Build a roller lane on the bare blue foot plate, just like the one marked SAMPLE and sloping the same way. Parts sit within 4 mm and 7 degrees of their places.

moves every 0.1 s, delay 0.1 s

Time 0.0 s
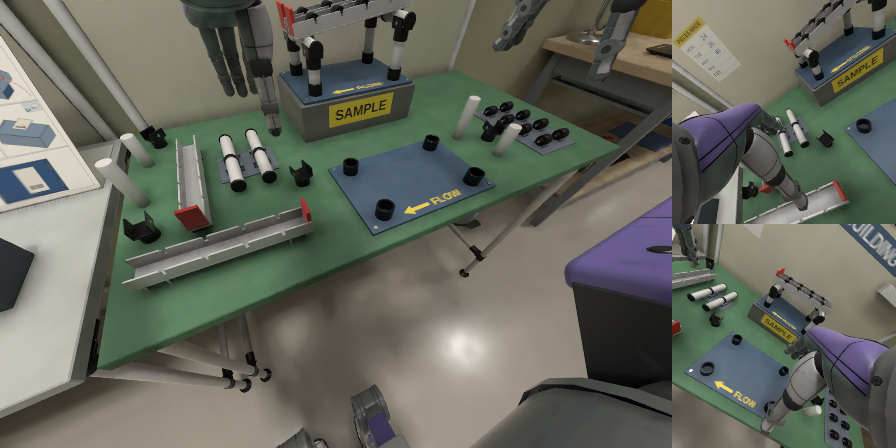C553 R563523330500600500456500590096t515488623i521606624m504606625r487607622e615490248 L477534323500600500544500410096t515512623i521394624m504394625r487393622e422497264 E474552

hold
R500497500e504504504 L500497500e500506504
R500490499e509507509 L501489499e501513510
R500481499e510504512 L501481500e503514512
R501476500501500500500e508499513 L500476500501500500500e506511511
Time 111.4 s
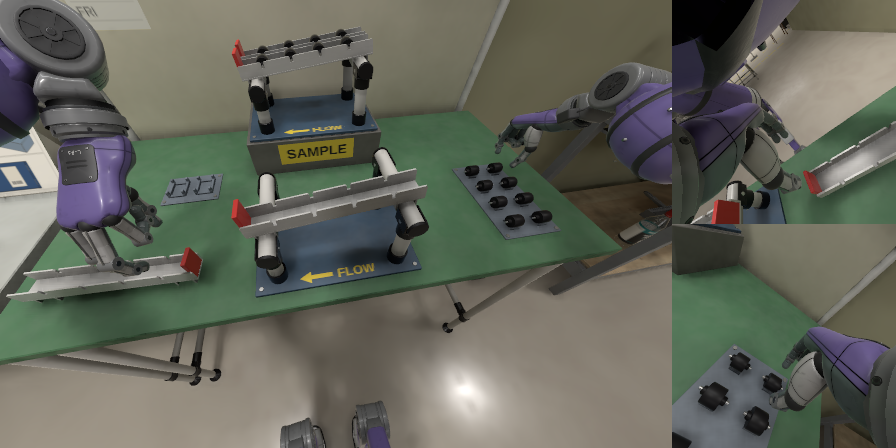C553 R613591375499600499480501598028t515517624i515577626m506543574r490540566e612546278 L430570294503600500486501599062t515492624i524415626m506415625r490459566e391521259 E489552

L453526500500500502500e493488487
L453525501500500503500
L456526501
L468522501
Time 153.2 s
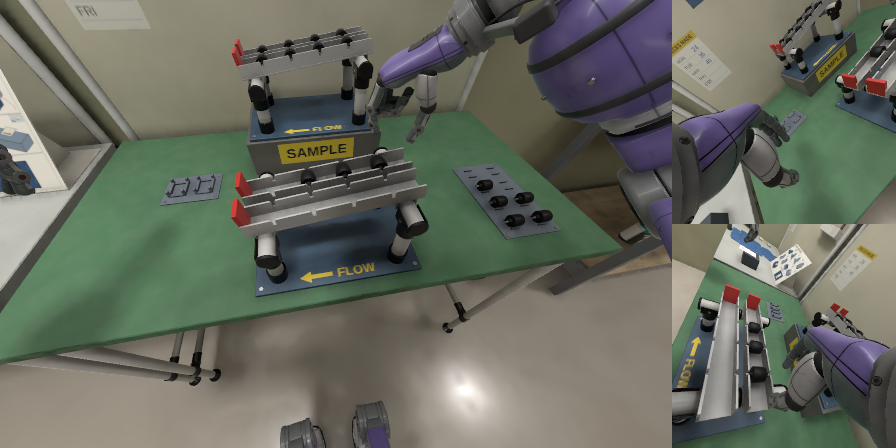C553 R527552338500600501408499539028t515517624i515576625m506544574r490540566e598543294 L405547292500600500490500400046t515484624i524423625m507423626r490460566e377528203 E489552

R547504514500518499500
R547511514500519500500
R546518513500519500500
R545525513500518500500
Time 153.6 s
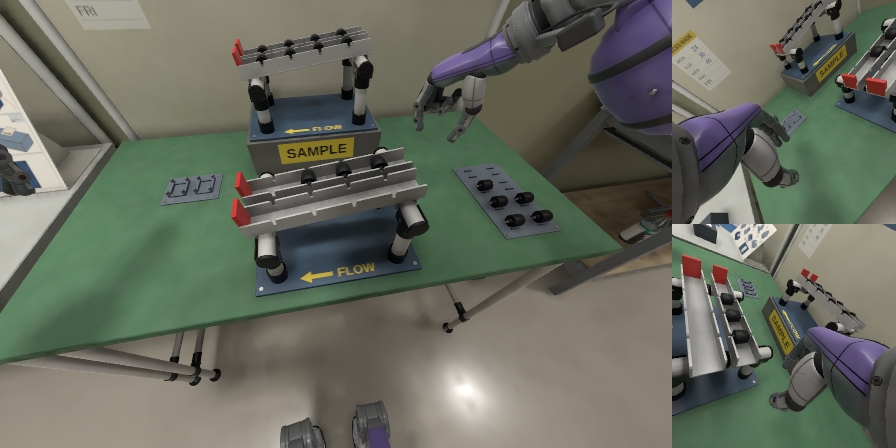C553 R547555344500600501422500563028t515517624i515576625m506544574r490540566e609542283 L405547292500600500490500400046t515484624i524423625m507423626r490460566e377528203 E489552

R545530513500518500500
R545531513500518500500
R544531513500518500500
R544531512500517500500
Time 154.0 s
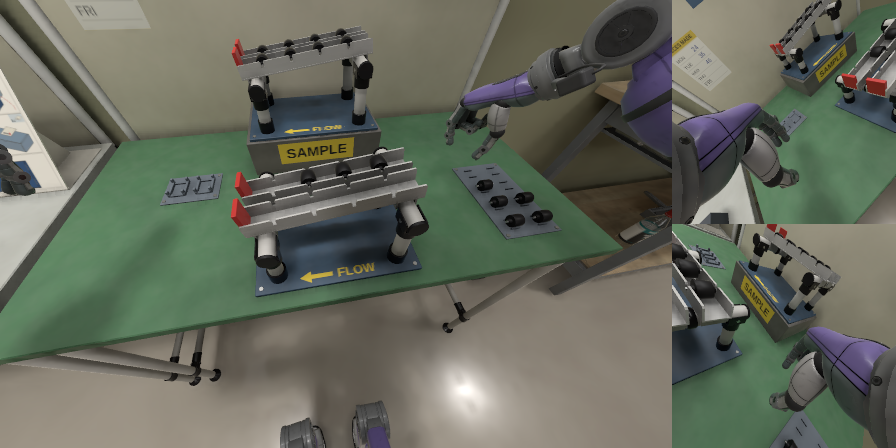C553 R567568350500600500442500581028t515517624i515576625m506544574r490540566e618540271 L405547292500600500490500400046t515484624i524423625m507423626r490460566e377528203 E489552

R545531512500518499500
R544530513500518499500
R542530512500517500500
R541530512501516500500
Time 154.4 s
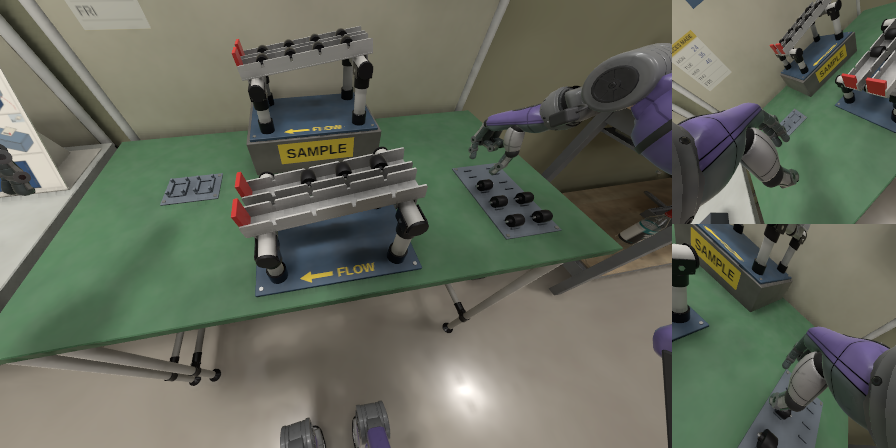C553 R586581355500600500465500594028t515517624i515576625m506544574r490540566e621537264 L405547292500600500490500400046t515484624i524423625m507423626r490460566e377528203 E489552

R532525509501513500500
R519519505500508500500
R508511503500504499500
hold
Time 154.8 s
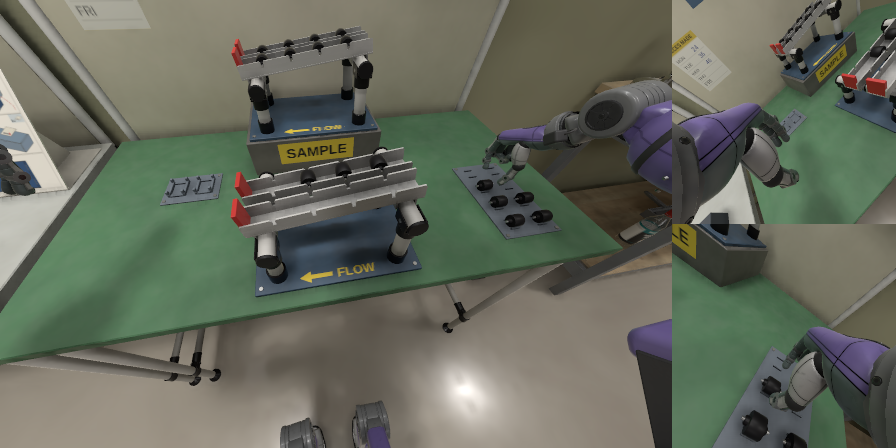C553 R598591358500600500481500598028t515517624i515576625m506544574r490540566e622539263 L405547292500600500490500400046t515484624i524423625m507423626r490460566e377528203 E489552

hold
hold
R500506499t500505500i500496500
R500512500t500506500i500495500
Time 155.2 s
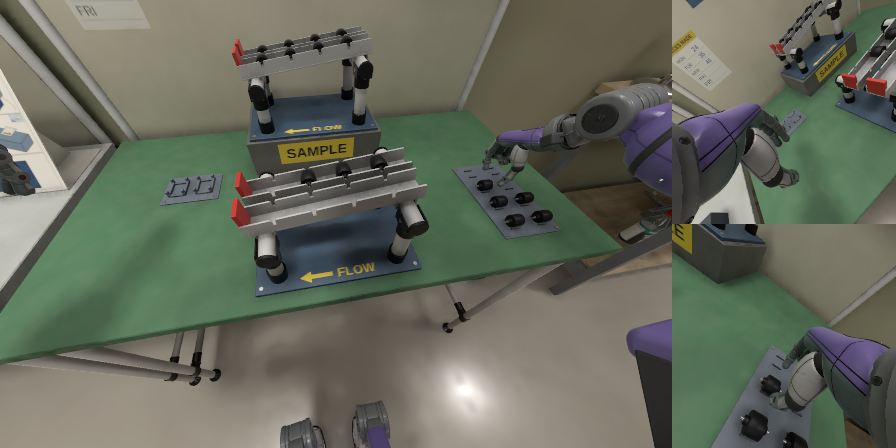C553 R598591359500600500481500598028t515517624i515576625m506544574r490540566e622539263 L405547292500600500490500400046t515484624i524423625m507423626r490460566e377528203 E489552

R500516500500501500500t500506500e500500500
R500517500t500504500i500495500
R500513500t500504500
R500510500t500504500i500495500
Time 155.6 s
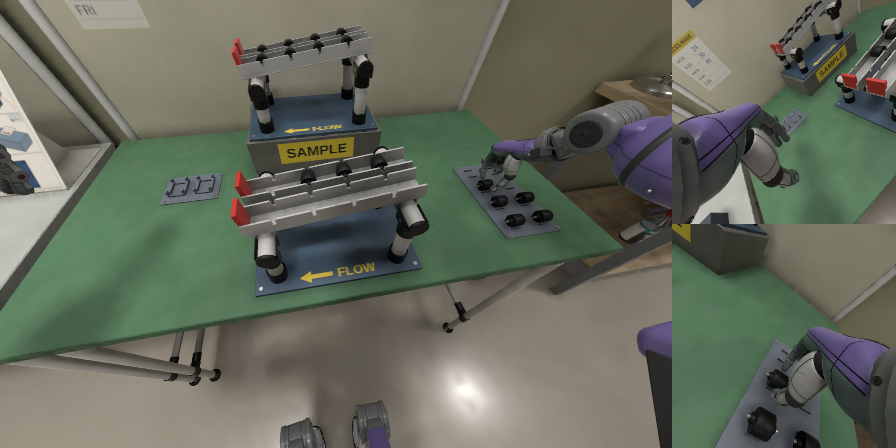C553 R598598358500600500482500598018t515524624i515570625m506544574r490540566e621539263 L405546292500600500490500400046t515484624i524423625m507423626r490460566e377528203 E489552

Rt500504500i500495500
Rt500504500i499500500
Rt500501500i500498500
Rt501505499i501493499m500500499
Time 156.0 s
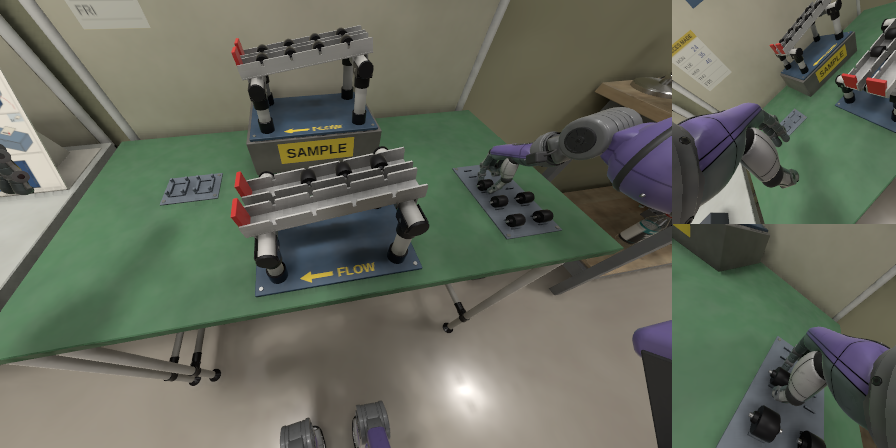C553 R598600358500600500482500598014t515528625i515569626m506544574r490540566e621540263 L405546292500600500490500400046t515484624i524423625m507423626r490460566e377528203 E489552

Rt501509497i502487497m500500497r500500497
Rt501512497i502485496
Rm500500497r500500497
Rt501513497i502486496m500500497r500500497
